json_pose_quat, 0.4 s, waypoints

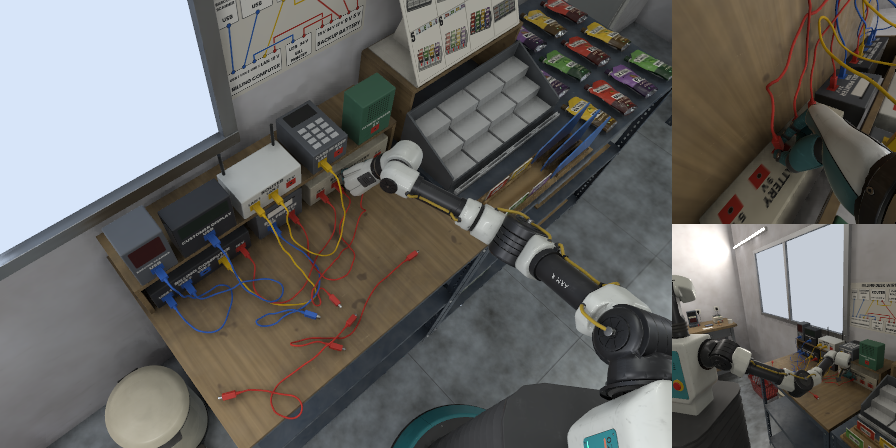R 500 -694 865, 31 -69 -66, 64 66 -39, 3, tips 15 35 125, 16 60 127, 7 45 63, -10 43 56, -22 41 51. Base. Camera 502 108 1967, 2 -51 -86, -99 -12 5
{"arm": {"position": [0.500, -0.694, 0.865], "rotation": [0.274, 0.273, 0.869, -0.310], "gripper": 0.003, "thumb": [0.015, 0.035, 0.125], "index": [0.016, 0.060, 0.127], "middle": [0.007, 0.045, 0.063], "ring": [-0.010, 0.043, 0.056], "little": [-0.022, 0.041, 0.051]}, "base": [0.000, 0.000, 0.000]}

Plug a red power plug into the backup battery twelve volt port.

{"arm": {"position": [0.500, -0.694, 0.864], "gripper": 0.013, "thumb": [0.015, 0.028, 0.124], "index": [0.014, 0.066, 0.125], "middle": [0.007, 0.043, 0.069], "ring": [-0.010, 0.041, 0.061], "little": [-0.021, 0.039, 0.056]}}
